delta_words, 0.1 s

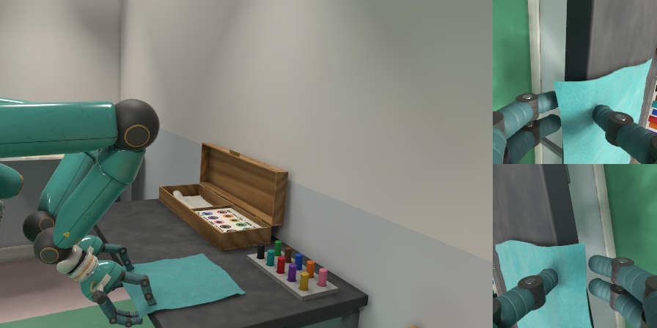R -194 509 890, 70 67 24, -64 74 -21, 26, tips 0 -23 145, 12 20 146, -12 20 146. L -282 510 1052, 69 62 37, 54 -78 30, 26, tips 0 24 145, 12 -20 146, -12 -19 146. Base. Camera 508, 1 19 98, 100 -6 0

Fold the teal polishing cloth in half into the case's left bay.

R right 3 up 3 away 1 close 6t500505499i500496499m500496499 L right 3 up 3 away 2 tipaway 0 close 7t500494499i500504499m500504499 B500500500
